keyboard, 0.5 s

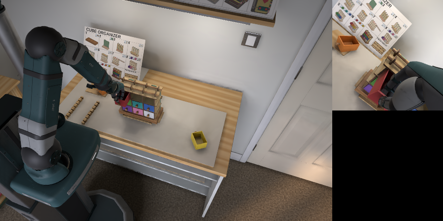R -219 907 835, -3 100 -6, 39 7 92, 0, tips 15 41 123, 21 54 124, 5 56 124. Base. Camera 1108, 2 76 65, 100 -3 0

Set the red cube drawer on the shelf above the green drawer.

> d2 f4 w10 i3 l1
